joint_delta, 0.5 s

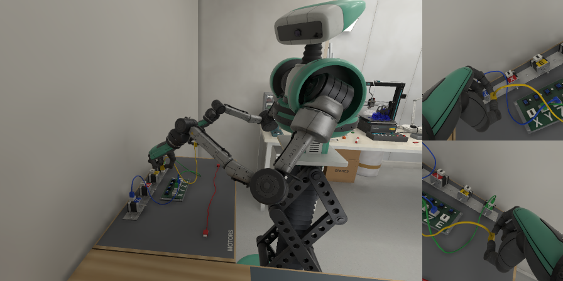R joints 8 37 -19 123 25 -77 37, 445 -182 141, 0 14 -99, 100 -1 0, 5, tips 18 33 106, 18 60 108, 7 45 63, -11 43 56, -22 42 51. L joints 27 23 -30 104 19 -79 37, 524 108 151, 0 -15 -99, -100 0 0, 4, tips 18 -33 106, 19 -60 108, 6 -45 63, -10 -43 56, -22 -42 51. Torso joints 381. Base. Camera 269 892 562, 9 -94 -34, -99 -10 2

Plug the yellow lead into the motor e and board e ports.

R480417516393596664485496t500504498i501494497m500500500r500500500l501500501 L540397528307605692484496t501492496i501510495m500501501r500500500l500500500 B500500500
